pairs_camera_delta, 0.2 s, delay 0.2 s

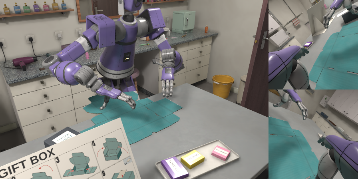R -75 93 1022, 23 89 39, 95 -12 -30, 96, tips 15 -36 106, 21 130 107, 4 130 108, -13 131 105. L 164 21 1154, 0 97 25, 13 -24 96, 96, tips 15 36 106, 21 -130 107, 4 -131 108, -13 -131 104. Base. Camera 1467, -3 -90 -44

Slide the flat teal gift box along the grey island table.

R: position x=+2 y=+55 z=+24 rotation rx=+0.0 ry=+0.0 rz=+0.0 thumb thumb_x=-1 thumb_y=+0 thumb_z=+0 index index_x=+0 index_y=+0 index_z=+0 middle middle_x=+0 middle_y=+0 middle_z=+0 ring ring_x=+0 ring_y=+0 ring_z=+0 | L: position x=+2 y=+55 z=+24 thumb thumb_x=+0 thumb_y=+0 thumb_z=+0 index index_x=+0 index_y=+0 index_z=+0 middle middle_x=+0 middle_y=+0 middle_z=+1 ring ring_x=+0 ring_y=+0 ring_z=+0 | base forward=+0 left=+0 turn_left=+0.0
